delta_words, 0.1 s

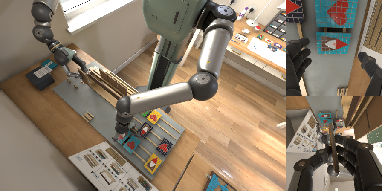R -246 588 442, 65 60 -46, 59 -2 81, 1, tips 0 -11 144, 23 8 146, 0 8 146, -23 7 147. L -29 796 215, -5 100 -6, -64 -8 -76, 95, tips 0 58 145, 23 -55 147, 0 -55 147, -23 -55 147. Base. Camera 1742, 9 86 50, 99 -11 0

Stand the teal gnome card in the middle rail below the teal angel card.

R away 54 tipnear 5 ccw 1 tipleft 5 close 1t500526485i500486493m500487494r500484492 L left 2 down 24 near 2 tipaway 4 ccw 1 tipright 3 open 1t500501500i500499500m500499500r500499500 B500500500
